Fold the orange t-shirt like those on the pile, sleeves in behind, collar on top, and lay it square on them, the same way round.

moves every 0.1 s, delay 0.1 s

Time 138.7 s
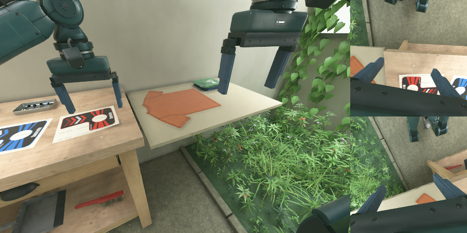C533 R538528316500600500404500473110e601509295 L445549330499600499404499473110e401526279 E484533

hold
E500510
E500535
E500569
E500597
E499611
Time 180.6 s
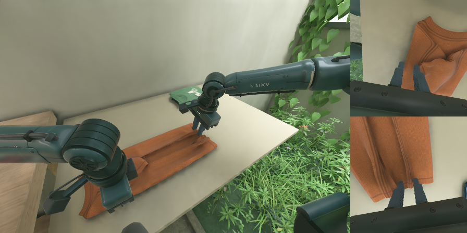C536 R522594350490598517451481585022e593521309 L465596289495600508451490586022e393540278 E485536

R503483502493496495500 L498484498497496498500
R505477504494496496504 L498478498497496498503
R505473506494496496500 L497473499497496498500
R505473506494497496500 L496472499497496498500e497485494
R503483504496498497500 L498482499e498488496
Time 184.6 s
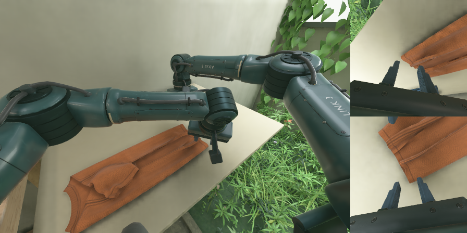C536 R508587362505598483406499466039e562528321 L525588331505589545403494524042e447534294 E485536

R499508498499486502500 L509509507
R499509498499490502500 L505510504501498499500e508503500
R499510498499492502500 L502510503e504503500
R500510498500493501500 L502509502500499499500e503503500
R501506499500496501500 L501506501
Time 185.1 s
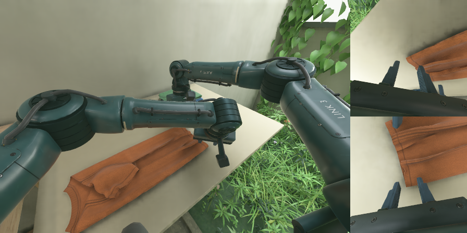C536 R508592361505598483416495446039e562531322 L528594334505588548402496518042e452537294 E485536

R500502500
R500500500500500500500 L500500500
hold
R500501500 L500501500
R500504500 L500503501
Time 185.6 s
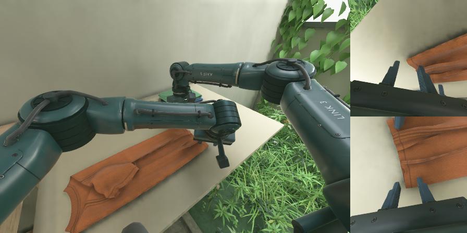C536 R508593360506598483417495444039e562532322 L528594334505588548402497517042e452537294 E485536

R499507500 L500506502
R500509501 L501509502
R500511501 L501510501
R500510500 L500509501
R499508500 L500507502
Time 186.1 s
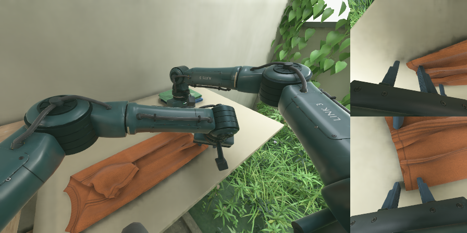C536 R508597361506598483417495444039e562534322 L529598334505588548402497517042e452539294 E485536

R500505500 L500504501
hold
L500503501500500500500
R500502500
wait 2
R500503500500500500491 L499503501500500500491
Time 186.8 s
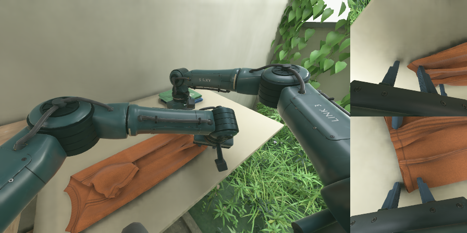C536 R508598361505598483417495444039e562535323 L529599335505587549402496517042e453540295 E485536

R499503499 L497503501
R497503498500500500487 L496503501499500499487
R497503498 L496503501
R498503498500500499490 L497503501499500499490
R497503497499500499490 L496503501
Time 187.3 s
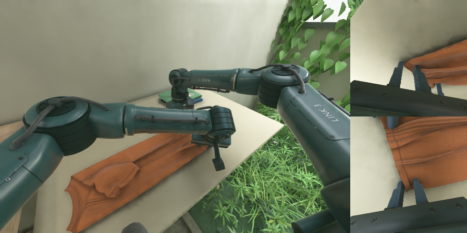C536 R506598360505598483417494444018e561535323 L527599335505587549402496517021e451540295 E485536

R498503498499500499493 L497503500500500500492
R498503498500500500500 L496503501
R498504498 L497503501499501500495
L497503501
R498503498 L498503500
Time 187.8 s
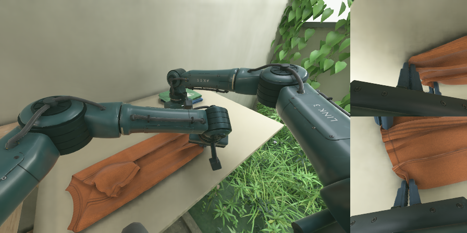C536 R505598359505598483417495444006e561534323 L525599336505587549402496518003e449540295 E485536

hold
hold
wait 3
R499495499 L498495499499497500500
R497487498e497490499 L496487498498495499500
R495480497500500499500 L496479496497495499500
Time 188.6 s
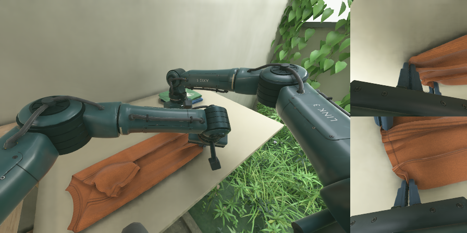C536 R505597359505598483417495444005e561534323 L525598335505587548401496516003e449540295 E485536

R494476496 L495476495497495499500
R493474495 L493475494497494499500e497485499
R492473495 L492474493496493499500e495483498
R490472493500500499500 L490473491496492499500
R488472491 L488473489496492499500
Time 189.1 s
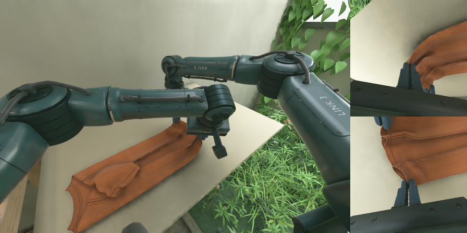C536 R501583356506598483417496444005e557526321 L521584332501590543400500504003e446532294 E485536

R485472490500500499500 L486472488496492499500
R484473489 L484473487496492499500
R482474488500500499500 L482475485496492499500
R481475487 L480476485496492499500
R479477486 L479477484496492499500
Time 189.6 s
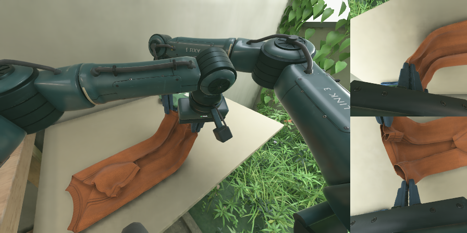C536 R493570351508598483417497444005e552520320 L513571326498593537400501491003e440526293 E485536

R478480485500500499500 L478479482495492499500
R477482484 L477482482495492499500e480490495
R477484484 L477484482496492499500e479484492
R478486485 L478487482496492499500e479480489
R479488485501500499500 L478489483496493499500e479486490
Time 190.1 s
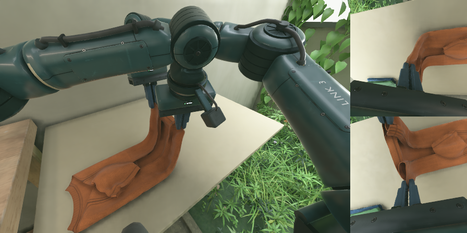C536 R481559343509598483417498444005e542515317 L501560316495596529403502476003e430520290 E485536

R480491485 L479491484496494499500e480494493
R480493486 L480493485497494499500e481491491
R482495488 L482495486497494499500e482486488
R485496490 L484496488497495499500e485489490
R491498494 L491498493
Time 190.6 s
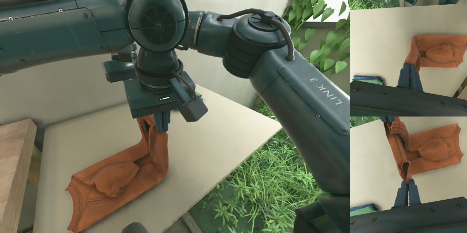C536 R470554335510598484417500444005e531512313 L489555307494597522407503464003e418512284 E485536

R497500498 L497500498
hold
hold
hold
L500500500500499500500
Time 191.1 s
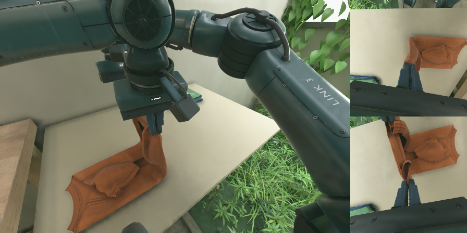C536 R468554333510598484417500444005e530512313 L488555306494598521407503462003e417512284 E485536

hold
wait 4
R501500500 L501500500 B500500501
R502500501500500499500 L502500500500501500500 B500500502
R503500501 L503500500 B500500504
R505500501500501500500 L504500501500501500500 B500500506
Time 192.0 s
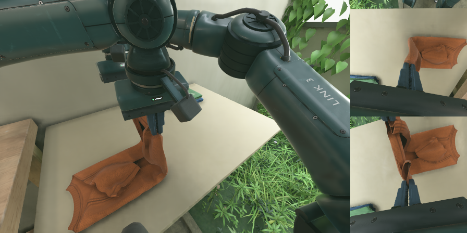C536 R469554334511598484417500444005e531512313 L488555306494598521407503463003e418512284 E485536

R507500502500502500500 L505500501500502500500 B500500508
R508499503500502500500 L506500501500502500500 B500500510
R509500502500502500500 L507500501500502500500 B500500512
R511500502500503500500 L508500501500502500500 B500500513
R512500503500503500500e513496501 L509500501500503500500 B500500514
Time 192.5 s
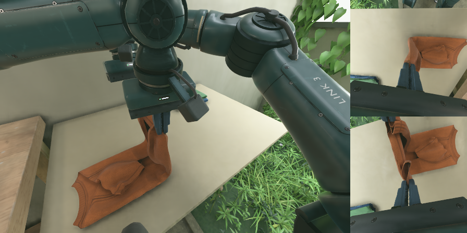C536 R474554335510598484415500447005e536512315 L492555307495598521406502466003e421512285 E485536

R513500503500503500500 L510500501500503500500 B500500516
R514500503500504500500 L511500500500504500500 B500500518
R516499504500504500500 L511500500500504500500 B500500519
R517499503500504500500 L512500501500504500500 B500500519
R517500503500504500500 L513500501500504500500 B500500520
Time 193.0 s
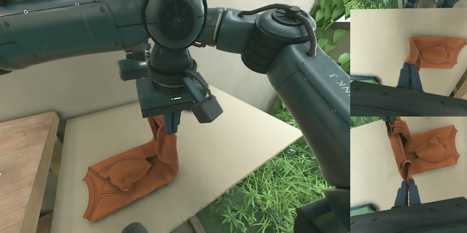C536 R481554336509598483412500453005e543511315 L497555307496598522404502472003e425512287 E485536

R518500503500504500500 L514500500500504499500 B500500522
R519500503500505500500 L514500499500504499500 B500500523
R519500502500505500500 L514500499500505500500 B500500523
R519500502500505500500 L515500499500505500500 B500500524
R520500502500505500500e519497498 L515499500500505500500 B500500524
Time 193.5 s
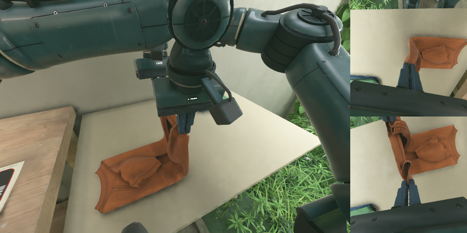C536 R491554337507598483408500460005e554511316 L504555307498598522402502481003e431512288 E485536

R520500501500505499500 L515500499500505500500 B500500524
R521500501500505499500 L515500498500505500500 B500500524
R521500500499505500500 L515500498500505500500 B500500525
R520500500499505500500 L515500498500504500500 B500500524
R520499500500505500500 L514500498501504500500 B500500524
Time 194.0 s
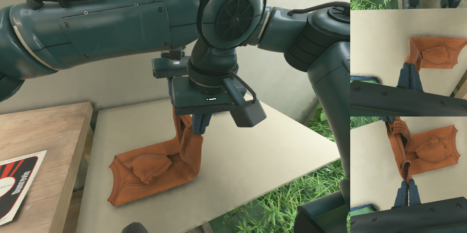C536 R503554338506598481404500470005e566510315 L514555306500598522400502491003e439512288 E485536

R519499500500504500500 L514500498501505500500 B500500523
R519500499500504500500 L514500498500505500500 B500500523
R518500499500504500500 L513500497499504500500 B500500522
R517500499500504500500 L512500497500504499500 B500500521
R516500498500504500500e515498494 L512500497500504499500 B500500520
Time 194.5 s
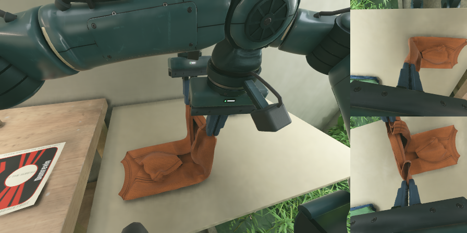C536 R512554337504598481403500477005e575511312 L520555305502598522400502498003e445513289 E485536

R516500498500504500500 L511500497500504500500 B500500519
R515500498500504500500 L511500497500503500500 B500500518
R514500498500504499500 L510500497500503500500 B500500516
R512500498500503499500 L509500497500503500500 B500500515
R511500498500502500500 L507499498500503500500 B500500513
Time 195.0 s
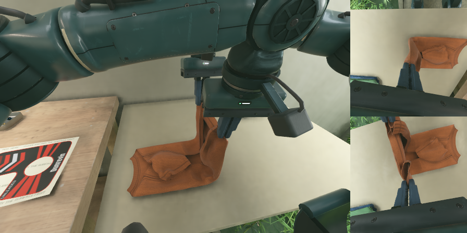C536 R520554336503598481401500484005e582511309 L526555303504598522400502505003e450513288 E485536

R510500499500502500500 L506499498500502500500 B500500512
R508500499500502500500 L506500498500502500500 B500500510
R506500499500502500500 L505501498 B500500508
R505500499 L504500499500501500500 B500500506
R504500499500501500500 L503500499 B500500505
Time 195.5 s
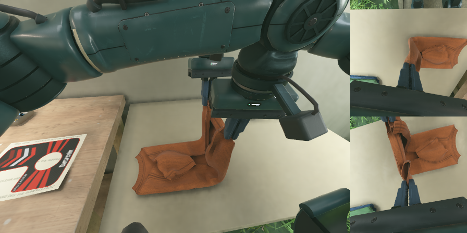C536 R524554335502598481401500488005e586512308 L529555302504598522400502509003e452513288 E485536

hold
R501499500
hold
hold
R499500500 L499500500
R491501499500500499500 L491501499500499499500
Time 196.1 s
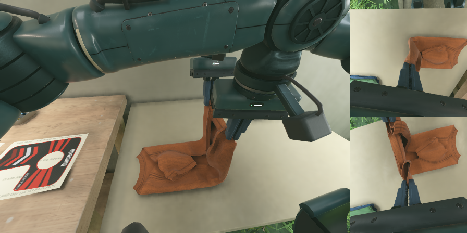C536 R525554335502598481401500489005e587513308 L530555302504598522400502509003e453513288 E485536

R483503498 L482503498500497498500
R477504497499500498500 L476504497499496498500
R476505496499500498500 L475505497499496498500
R474506496499499498500 L473506497499496498500
R472508497499499498500 L471507497499496498500
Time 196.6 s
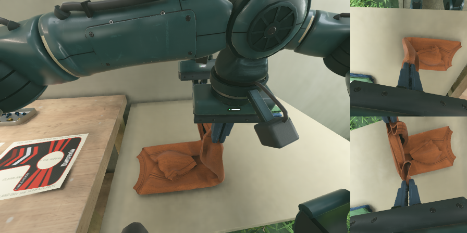C536 R516555334505598480401503489005e580512311 L520557301506597521400506505003e443515289 E485536

R471510496500500498500e472497507 L470509496499495498500
R471511496500500498500e472497506 L470511496499495498500
R471512496500500498500e470500507 L470513496498495498500
R470516497499500497500e469504507 L469515497498495497500
R471518497499499497500e469506506 L470517497499495497500
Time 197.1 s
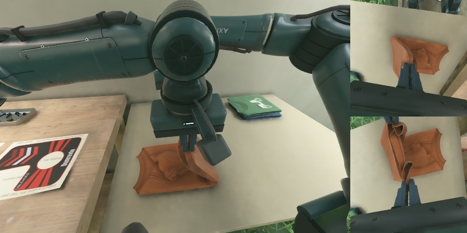C536 R501561332509597479401507488005e565511315 L504562299509597520401510496003e425519289 E485536

R472518496499499498500e470507505 L471518496499495497500
R475519496499500498500 L473519496499494498500
R476521497499500497500 L475521497499494497500
R477522497 L477522498499495497500
R479522497500499498500 L479522498499495497500e475514489
